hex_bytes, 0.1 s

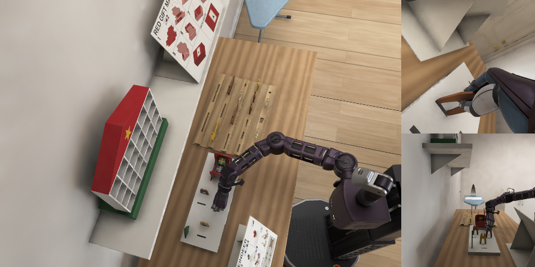R -43 1705 400, -27 96 -8, -15 -13 -98, 2, tips 13 33 104, 18 47 106, 4 46 106, -10 58 103, -23 59 92. Base. Camera 1794, -7 90 42, 100 8 0

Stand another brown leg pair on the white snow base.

8007FC8097F67DA818FEB800800800800800800800800800800800800800800800800800800
